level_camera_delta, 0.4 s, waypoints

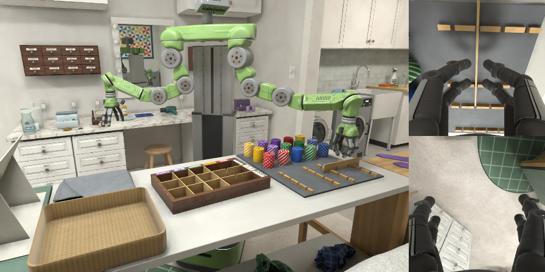R -560 361 1629, 0 100 0, -27 0 -96, 126, tips 18 -74 147, 18 74 147, -18 74 147, -18 -74 147. L 663 443 1234, -1 100 0, 40 1 -92, 18, tips 19 17 146, 18 -17 147, -18 -17 147, -18 17 147. Base. Camera 535, 0 27 96, 100 1 0

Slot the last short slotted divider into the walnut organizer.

R499501500t500500500i500500500m500500500r500500500 L498542500500500499500t500500500i500500500m500500500r500500500 B500500500
